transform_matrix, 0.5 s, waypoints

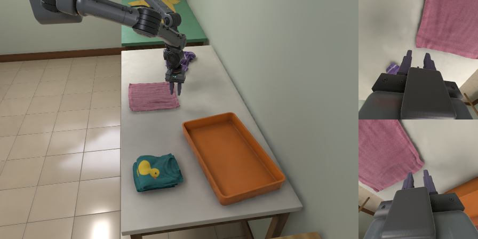R 491 -137 94, 0 0 -100, 93 -36 0, 28. L 506 104 94, 0 -7 -100, -100 0 0, 34. Base. Camera 311 -1389 933, 12 77 -63, 99 -15 0
right matrix: 0.356 0.935 0.001 0.491 0.935 -0.356 -0.003 -0.137 -0.002 0.002 -1.000 0.094; gripper: 0.028
left matrix: 0.003 -1.000 -0.001 0.506 -0.997 -0.003 -0.074 0.104 0.074 0.002 -0.997 0.094; gripper: 0.034
base: 0.000 0.000 0.000

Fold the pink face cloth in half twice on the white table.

right matrix: 0.331 0.944 0.000 0.492 0.944 -0.331 -0.003 -0.137 -0.003 0.001 -1.000 0.094
left matrix: 0.000 -1.000 -0.003 0.503 -0.997 0.001 -0.075 0.104 0.075 0.003 -0.997 0.095
